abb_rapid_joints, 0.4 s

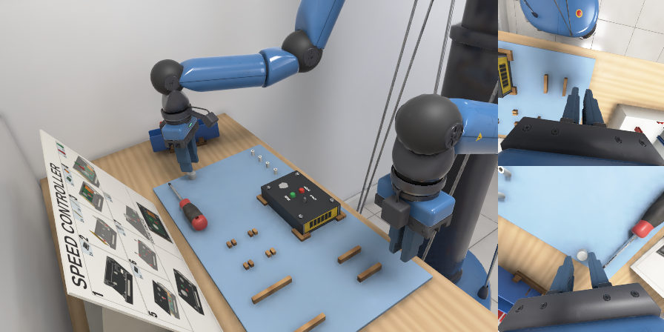R joints 10 20 79 0 -99 36, 548 -298 54, -1 0 -100, 71 70 -1, 30. L joints -1 -5 118 0 -113 0, 391 213 95, 0 0 -100, 1 100 0, 12. Torso joints 730. Camera 774 460 566, -37 -73 -57, -85 52 -10
T_ROB_R: MoveAbsJ [10.0,19.7,79.3,-0.1,-99.4,35.5], vmax, fine, tool0;
T_ROB_R: g_MoveTo 29.8;
T_ROB_L: MoveAbsJ [-0.6,-5.2,118.1,-0.1,-112.9,0.1], vmax, fine, tool0;
T_ROB_L: g_MoveTo 11.9;
Set_torso [729.7];

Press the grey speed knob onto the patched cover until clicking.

T_ROB_R: MoveAbsJ [9.9,19.6,74.4,0.0,-94.0,35.6], vmax, fine, tool0;
